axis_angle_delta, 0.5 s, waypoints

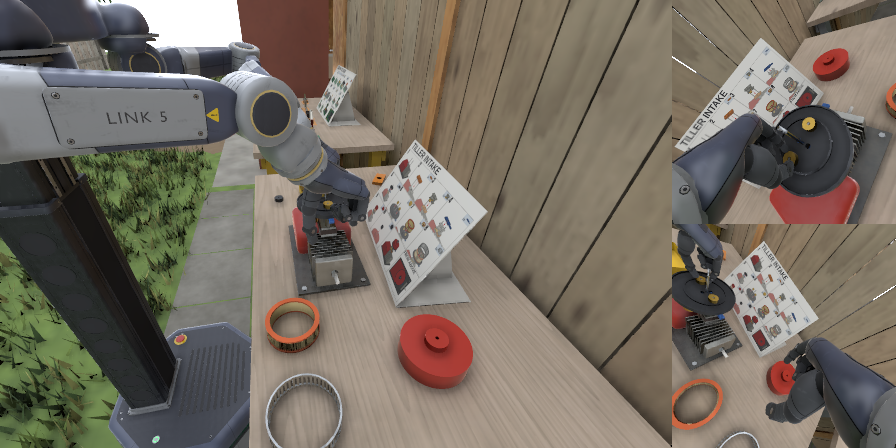R 464 -291 324, 0 1 -100, 91 42 0, 45, tips 15 7 124, 15 90 125, 6 44 74, -10 40 66, -22 39 60. L 505 43 226, 0 0 -100, -86 52 0, 4, tips 14 -34 123, 15 -63 126, 6 -44 74, -10 -40 66, -22 -39 59. Base. Camera 380 -687 606, 18 81 -56, 98 -21 1

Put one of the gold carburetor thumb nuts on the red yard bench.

right position: 0.1 0.0 0.0; rotation: 0.30 0.95 0.06 0.1; gripper: 2.3; thumb: 0.1 1.7 -0.1; index: 0.0 -1.8 -0.1; middle: 0.0 0.0 -0.2; ring: 0.0 0.1 -0.1; little: 0.1 0.0 0.0
left position: 0.1 0.0 -0.6; rotation: -0.01 0.00 1.00 59.7; gripper: 1.4; thumb: 0.1 1.0 0.3; index: 0.0 0.0 0.0; middle: 0.0 0.0 -0.1; ring: 0.0 0.0 0.0; little: 0.0 0.0 -0.1
base: 0.0 0.0 0.0
